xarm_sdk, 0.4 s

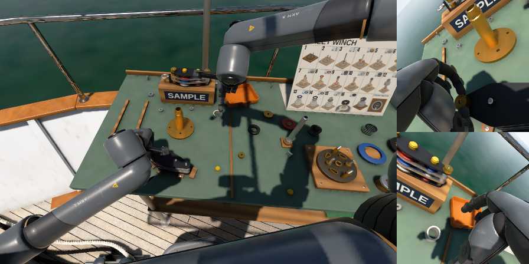R 580 -187 164, 0 0 -100, 91 -42 0, 71, tips 17 -13 122, 29 105 124, 6 44 75, -13 40 67. L 464 103 61, -1 3 -100, -100 4 1, 8, tips 18 -29 107, 25 -63 107, 6 -44 72, -13 -40 64. Base. Head -10 54. Camera 121 -13 609, 58 -10 -81, -17 -99 0
right.set_servo_cartesian([580.4, -186.9, 164.2, -180.0, 0.2, 65.2])
right.set_gripper_position(625)
right.move_thumb(16.6, -12.8, 121.9)
right.move_index(29.0, 105.0, 123.7)
right.move_middle(5.6, 43.7, 74.9)
right.move_ring(-13.1, 40.1, 66.5)
left.set_servo_cartesian([464.2, 103.2, 61.3, 179.6, 1.9, -92.2])
left.set_gripper_position(75)
left.move_thumb(17.6, -28.5, 107.0)
left.move_index(25.5, -62.9, 107.1)
left.move_middle(5.6, -44.0, 72.2)
left.move_ring(-13.1, -40.2, 64.4)
base.move(0.0, 0.0, 0.0)
head.move(-9.9, 54.0)

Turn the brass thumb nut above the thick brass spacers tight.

right.set_servo_cartesian([581.0, -186.8, 163.8, -179.9, 0.3, 65.2])
right.move_thumb(16.6, -12.9, 122.1)
right.move_index(28.7, 105.1, 123.7)
right.move_middle(5.6, 43.8, 75.6)
right.move_ring(-13.2, 40.1, 66.6)
left.set_servo_cartesian([466.7, 104.1, 61.7, 178.4, 0.8, -136.1])
left.set_gripper_position(0)
left.move_thumb(19.6, -47.5, 99.0)
left.move_index(24.5, -47.9, 100.1)
left.move_middle(5.6, -44.1, 67.4)
left.move_ring(-13.2, -40.2, 60.5)
